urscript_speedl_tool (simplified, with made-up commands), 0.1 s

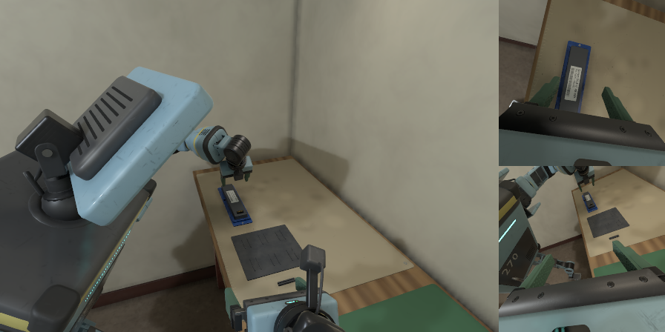R 19 376 303, -26 49 83, 96 10 24, 110. L -68 516 919, -10 85 52, 96 -6 28, 80. Base. Camera 623, -1 44 90, 100 2 0

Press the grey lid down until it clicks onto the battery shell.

right: speedl(in_tool([0.000, 0.000, 0.000, 0.00, 0.00, 0.00]), a=5)
right: rq_move(0)
left: speedl(in_tool([0.027, 0.145, -0.025, -0.93, -0.47, -0.28]), a=5)
left: rq_move(69)
set_base([0.000, 0.000, 0.00])
